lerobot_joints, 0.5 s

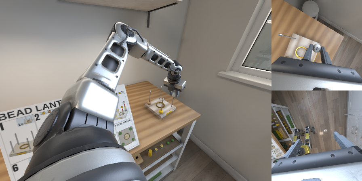R joints 6 138 21 91 -38 109 -163, 305 -352 446, 0 0 -100, 0 -100 0, 110. L joints -48 133 19 82 -69 41 35, 557 440 131, 39 12 -91, 29 -96 -1, 27. Torso joints 367. Base. Head 62 30. Camera 83 80 466, 41 77 -50, 88 -47 0
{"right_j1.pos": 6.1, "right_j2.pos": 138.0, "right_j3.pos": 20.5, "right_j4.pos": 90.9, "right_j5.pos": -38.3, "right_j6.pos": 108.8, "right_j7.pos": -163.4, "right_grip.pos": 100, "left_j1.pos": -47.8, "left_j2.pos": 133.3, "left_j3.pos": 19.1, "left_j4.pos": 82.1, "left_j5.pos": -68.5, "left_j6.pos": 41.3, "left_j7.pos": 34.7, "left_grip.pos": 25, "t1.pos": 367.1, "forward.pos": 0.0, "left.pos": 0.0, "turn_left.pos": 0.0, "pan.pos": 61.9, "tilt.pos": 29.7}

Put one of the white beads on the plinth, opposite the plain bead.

{"right_j1.pos": 6.1, "right_j2.pos": 138.0, "right_j3.pos": 20.5, "right_j4.pos": 90.9, "right_j5.pos": -38.3, "right_j6.pos": 108.8, "right_j7.pos": -163.4, "right_grip.pos": 100, "left_j1.pos": -57.7, "left_j2.pos": 134.6, "left_j3.pos": 18.0, "left_j4.pos": 80.7, "left_j5.pos": -71.0, "left_j6.pos": 31.0, "left_j7.pos": 38.0, "left_grip.pos": 11, "t1.pos": 367.2, "forward.pos": 0.0, "left.pos": 0.0, "turn_left.pos": 0.0, "pan.pos": 61.8, "tilt.pos": 29.7}
